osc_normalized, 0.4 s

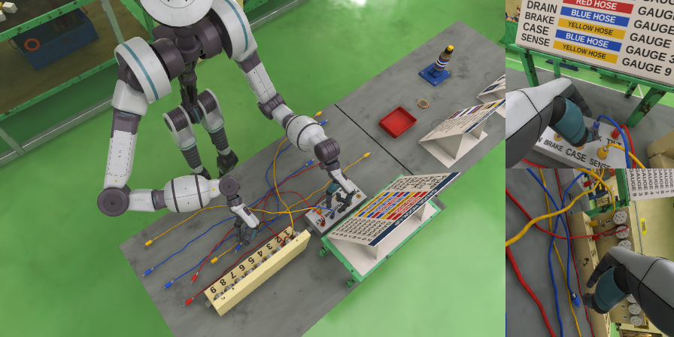R 607 -200 54, 33 -57 -75, 91 41 9, 4, tips 22 40 152, 24 75 154, 9 54 92. L 748 191 103, 29 -56 -78, -86 -51 4, 14, tips 21 -34 153, 23 -82 155, 9 -54 93. Base. Camera 1021 -468 1580, -38 30 -88, 62 78 0

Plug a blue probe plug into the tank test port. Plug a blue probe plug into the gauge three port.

[0.065, -0.225, -0.126, -0.247, -0.072, -0.108, 0.85, 0.000, -0.018, 0.008, 0.000, 0.022, 0.006, -0.002, 0.000, 0.007, 0.000, 0.000, 0.000, 0.000, 0.000, 0.000, 0.77, 0.000, 0.000, 0.000, 0.000, 0.000, 0.000, 0.000, 0.000, 0.000, 0.000, 0.000, 0.000]
